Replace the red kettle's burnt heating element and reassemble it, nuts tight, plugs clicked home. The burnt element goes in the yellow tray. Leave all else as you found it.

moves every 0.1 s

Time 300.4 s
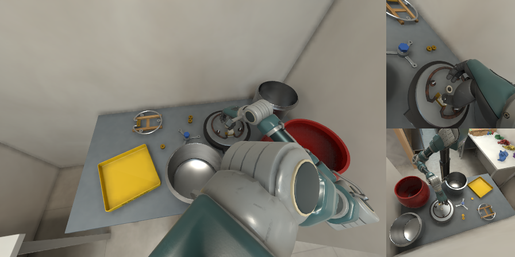C557 R545644348499600501465499594036t515521625i524572625m506572626r490540566l479539560e595604255 E452556

R530513499499533499500
R518521500499520499500
R507523500499509499500
R500517500
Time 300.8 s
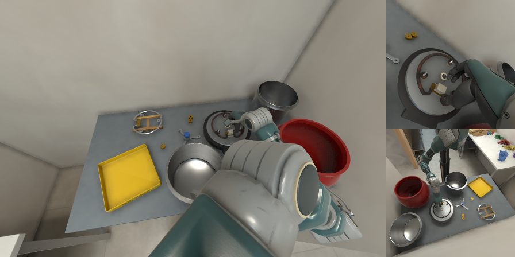C557 R553652348500600500489500599036t515521625i524572625m506572626r490540566l479539560e588611248 E452556

hold
hold
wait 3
R498500501
hold
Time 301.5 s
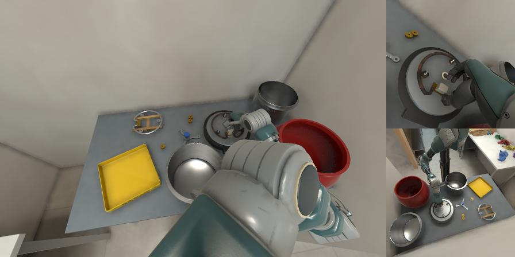C557 R552653348500600500489500599036t515521625i524572625m506572626r490540566l479539560e587612248 E452556

hold
hold
R499507499t500501500i500499500m500499500
R499514499500501500500
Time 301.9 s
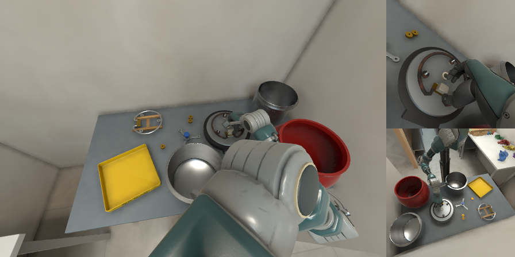C557 R552654348500600500489500599036t515521625i523572625m506572626r490540566l479539560e587612248 E452556

R499519498
R499517498
R499511499
hold
